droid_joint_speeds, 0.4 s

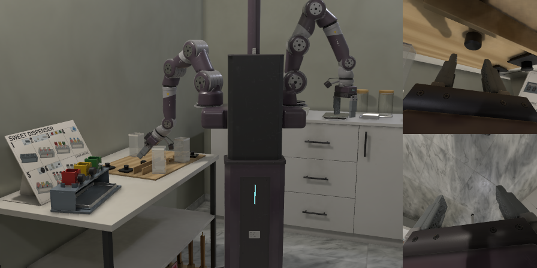R joints 92 5 7 142 0 26 -25, 53 -417 299, 0 0 -100, 92 40 0, 94. L joints 48 29 79 68 34 -39 -2, 267 533 62, 12 65 -75, -98 17 -1, 48. Torso joints 779. Base. Camera -1970 162 592, 98 3 -19, 3 -100 -1

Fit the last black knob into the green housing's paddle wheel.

[0.00, 0.00, 0.00, 0.00, 0.00, 0.00, 0.00, 0.00, 0.01, 0.19, -0.03, -0.14, -0.02, -0.01, 0.02, 0.49, 0.000, 0.000, 0.000, 0.000]
